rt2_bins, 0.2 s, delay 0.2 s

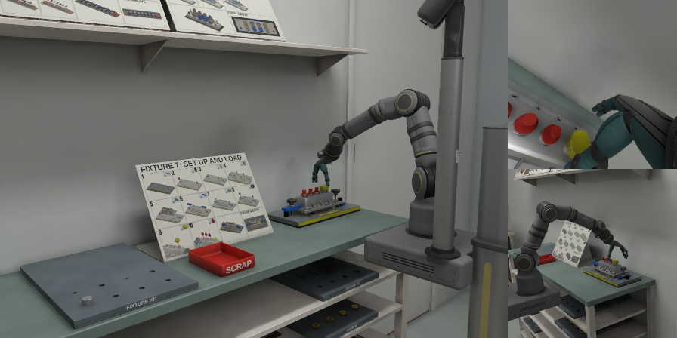R 563 -63 122, -1 0 -100, 96 -29 -1, 81, tips 12 -11 103, 18 89 104, 3 90 105. Base. Camera -634 1307 463, 75 -64 -16, -65 -76 -1

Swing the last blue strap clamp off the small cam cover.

0 135 164 128 129 129 92 0 128 128 128 128 128 128 128 128 128 128 128 128
